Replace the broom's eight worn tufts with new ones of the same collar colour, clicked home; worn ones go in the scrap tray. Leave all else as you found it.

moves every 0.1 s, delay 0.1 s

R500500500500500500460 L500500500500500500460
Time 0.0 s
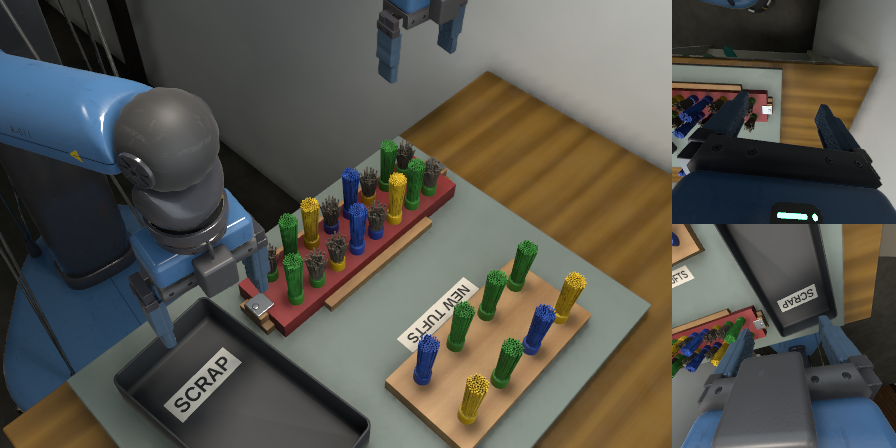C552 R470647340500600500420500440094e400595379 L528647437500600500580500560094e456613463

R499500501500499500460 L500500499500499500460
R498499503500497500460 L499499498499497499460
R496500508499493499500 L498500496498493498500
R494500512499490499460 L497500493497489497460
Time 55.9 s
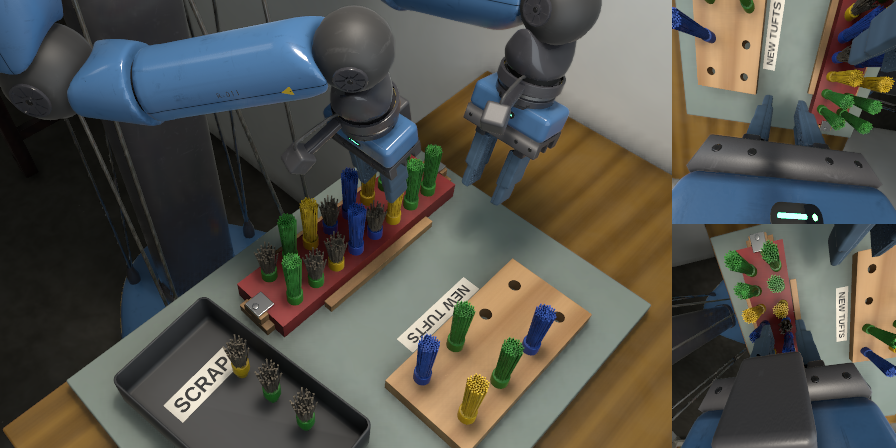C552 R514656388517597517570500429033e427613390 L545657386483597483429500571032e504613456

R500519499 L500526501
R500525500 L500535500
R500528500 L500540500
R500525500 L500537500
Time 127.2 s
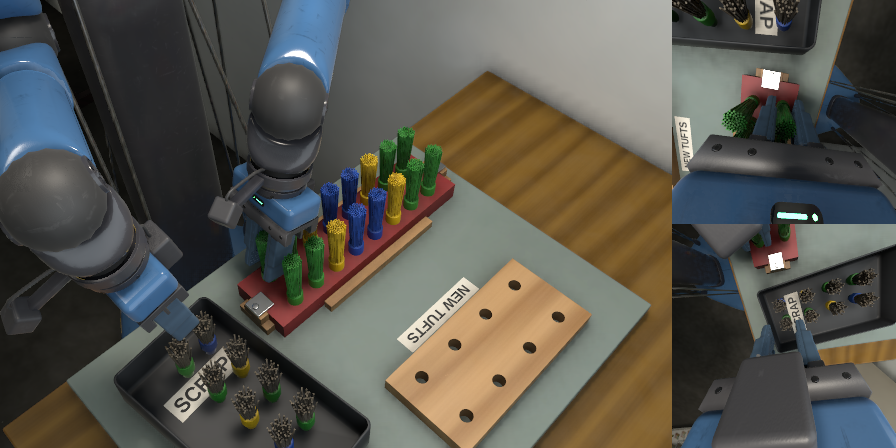C552 R459652341517597517570500429033e413612401 L478670369483597482430500571024e497613458

L501518501
L501519502
hold
hold
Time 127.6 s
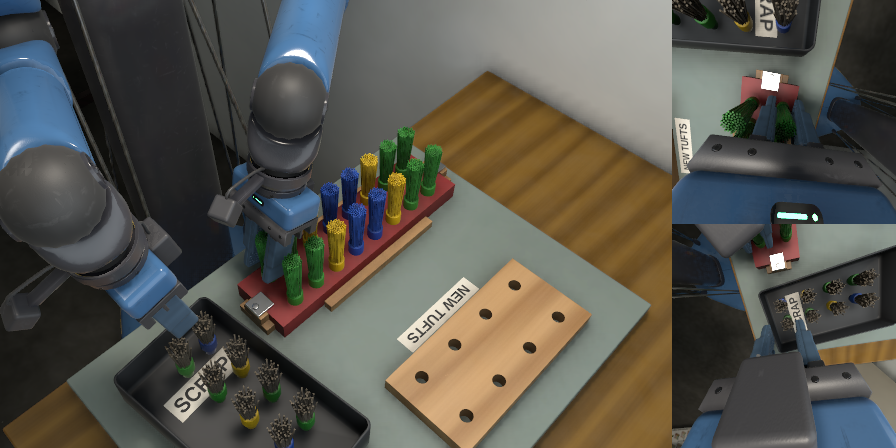C552 R459652342517597516570500429033e413612401 L478671368482596480430501571024e497613459

R501500497
L501517502
L502508502
L502500502
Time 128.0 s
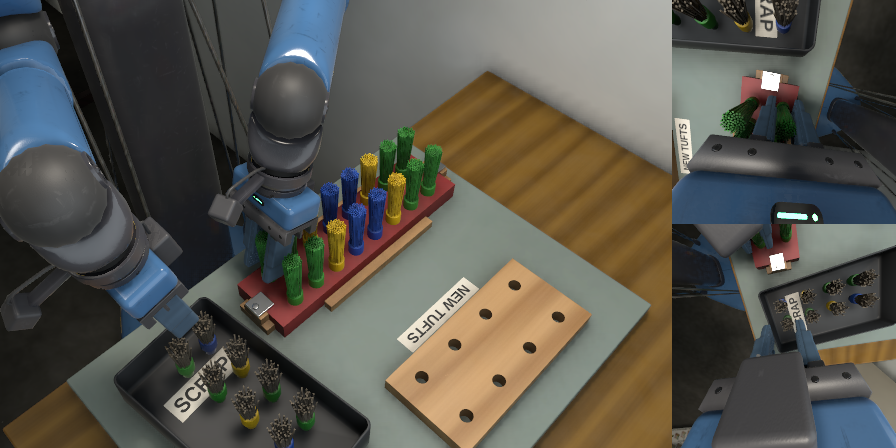C552 R459652342517597517570500429033e413613401 L478671369482597481430501571024e497613459

L501498501
hold
hold
hold
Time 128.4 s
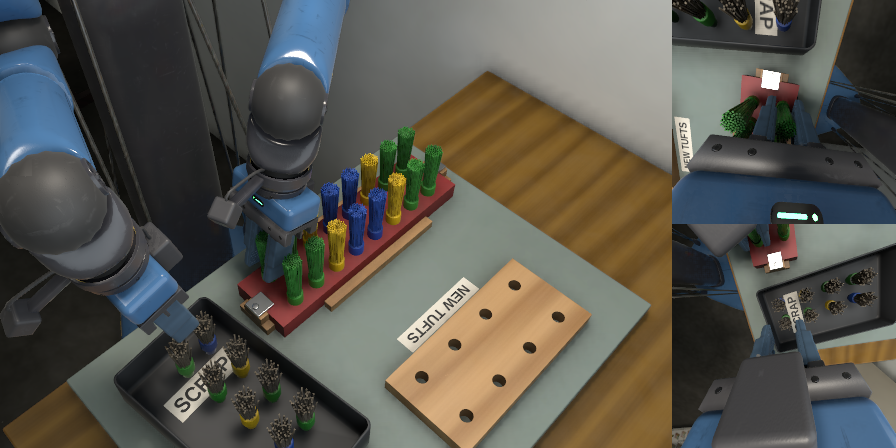C552 R459652341517597517570500429033e413613400 L478671369483597482430500571024e497613459

L500500500500500500500
hold
hold
L500499501
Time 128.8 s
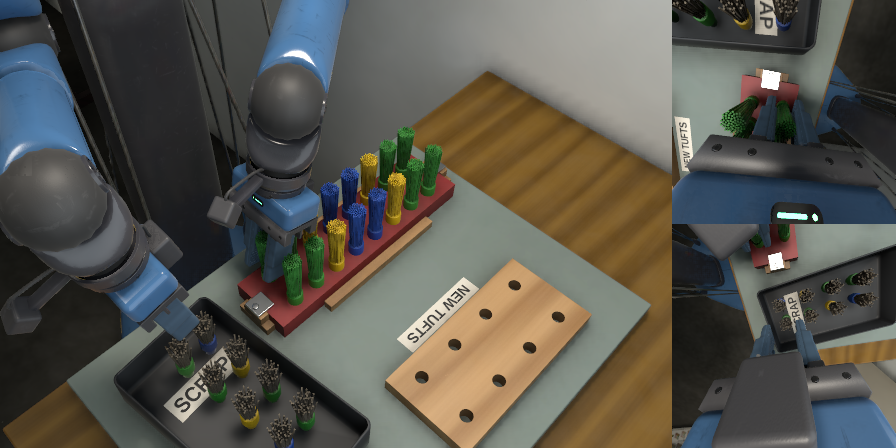C552 R459652341517597517570500429033e413613401 L478671369483597482430501571024e497613459

L500499501500500500510
L500499501500500500509
hold
hold
R500500500500500500540
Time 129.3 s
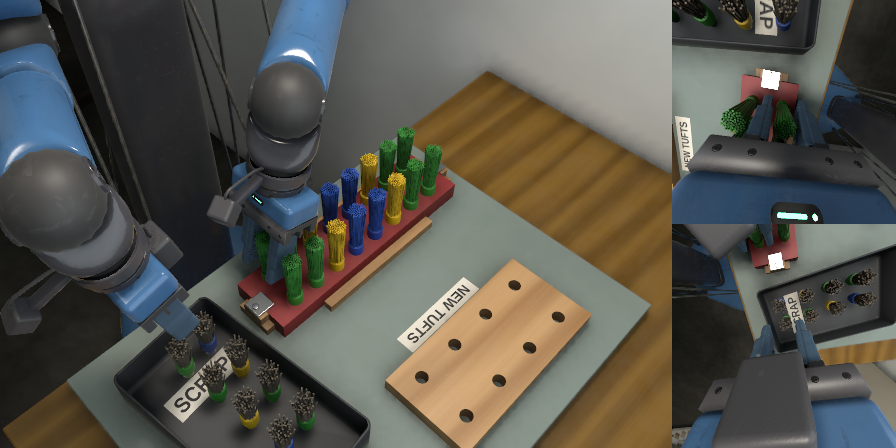C552 R459652341517597517570500429033e413613401 L478670369483597482430501571033e497613459

R500500500500500500540 L500496500
R500500500500500500540 L501490499501500500500
R500500500500500500540 L501480499
R500500500500500500540 L500470500
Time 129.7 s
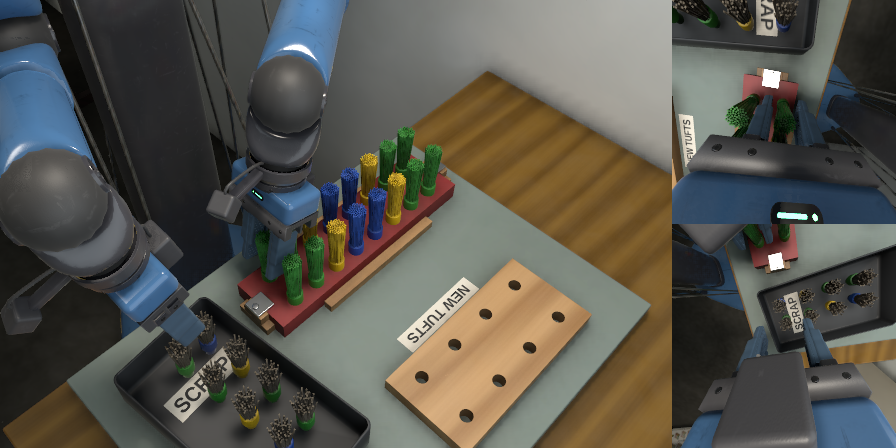C552 R459652341517597517570500429066e413613401 L479666369483597483430500571033e497613458

R500500500500500500528 L500462501
L502456502500500500540
L508458506500500500540
L515465512501500500540
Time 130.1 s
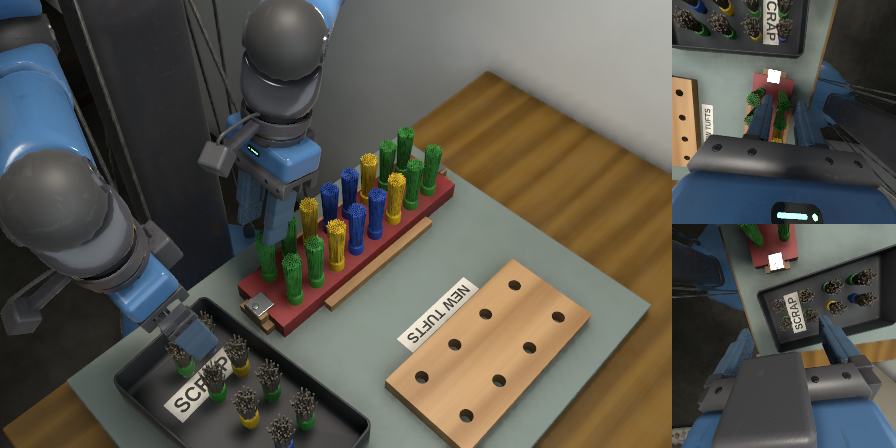C552 R459652341517597517570500429094e413613401 L481646371483597482430501571033e497613457

L520478516501500500540
L522491517500500500540
L518498515500500500540
L512500510500500500530
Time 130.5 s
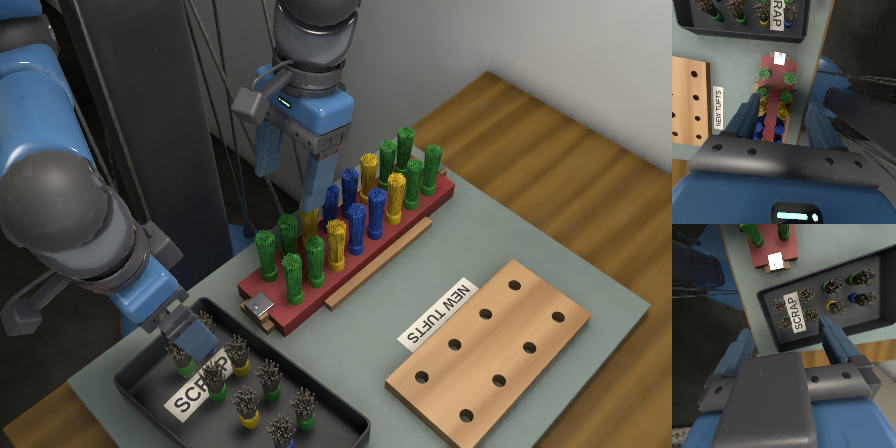C552 R459652341517597517570500429094e413613400 L490641377483597482429500571086e497613462

L506500505
L502500501
hold
hold
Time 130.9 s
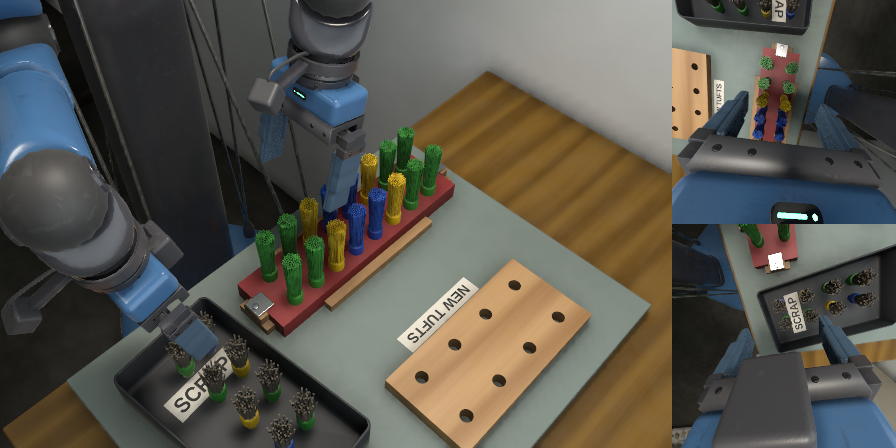C552 R459652341517597517570500429094e413613401 L491641378483597482430501571094e497613463

hold
hold
hold
hold
hold
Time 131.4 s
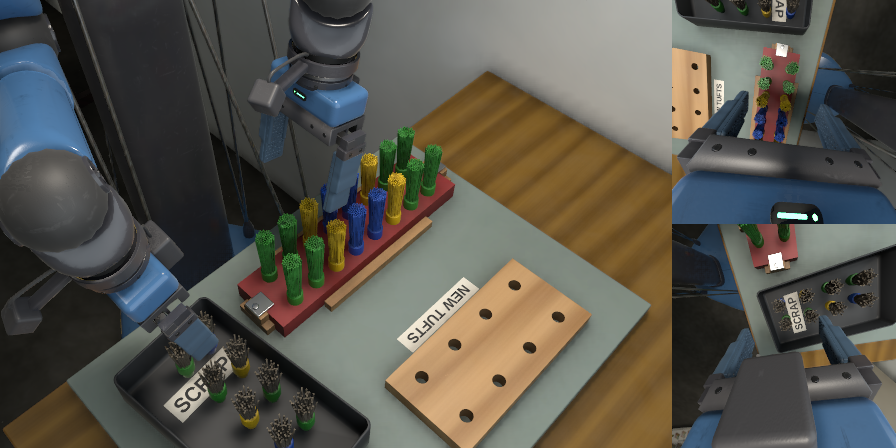C552 R459652341517597517570500429094e413613401 L491642378483597482430501571094e497613463

hold
hold
hold
hold
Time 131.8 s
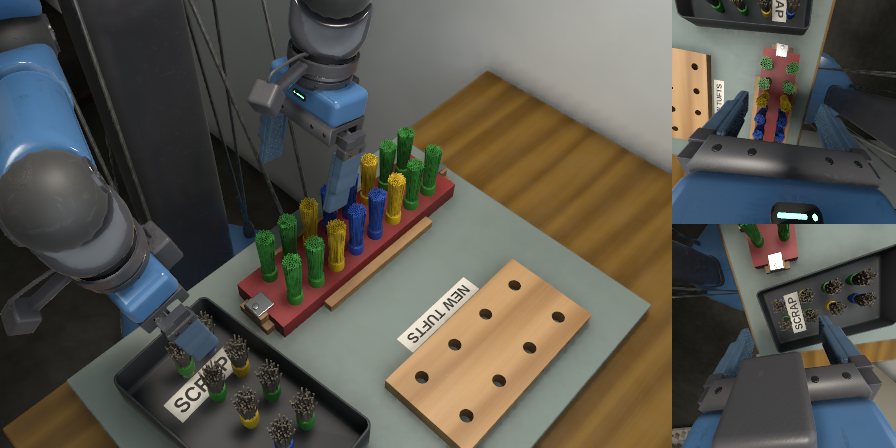C552 R459652341517597517570500429094e413613401 L491642378483597482430501571094e497613463

hold
hold
hold
hold
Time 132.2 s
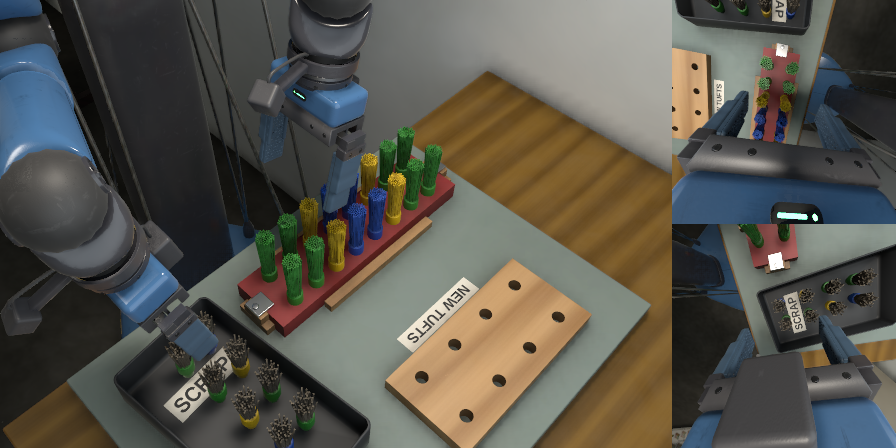C552 R459652341517597517570500429094e413613401 L491642378483597482430501571094e497613463

done
